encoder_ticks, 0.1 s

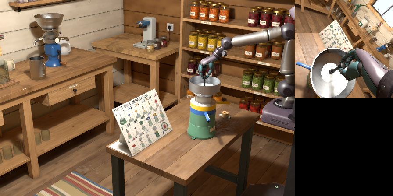R joints -21 7 6 98 10 38 -16, 490 254 398, 2 3 -100, 80 59 3, 12, tips 16 34 123, 26 63 125, 3 60 125, -10 43 56, -22 41 51. Torso joints 685. Base. Camera -571 2201 1178, 57 -73 -39, -79 -61 0
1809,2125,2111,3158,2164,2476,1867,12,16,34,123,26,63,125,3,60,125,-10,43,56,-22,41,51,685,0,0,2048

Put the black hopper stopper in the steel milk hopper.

1809,2124,2111,3156,2164,2478,1867,1,17,42,120,24,58,123,4,55,123,-10,43,56,-21,41,51,685,0,0,2048
